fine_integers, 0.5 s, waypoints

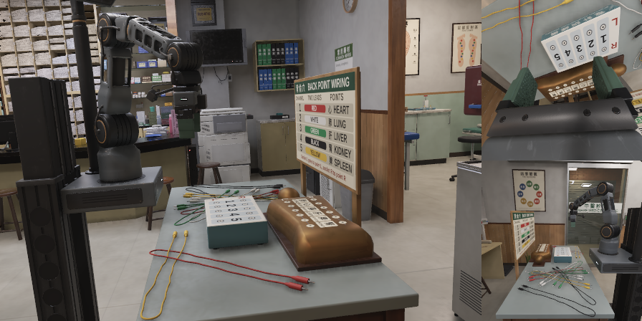R 309 -289 315, 0 9 -100, 18 98 9, 83. Base. Camera 323 -1284 390, 11 98 -16, 99 -12 -6
30862,-28941,31495,-2817,-31133,-1393,8347,0,0,0

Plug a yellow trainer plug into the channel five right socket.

29238,-26331,24190,-9974,-27210,-5660,4497,12,0,-4
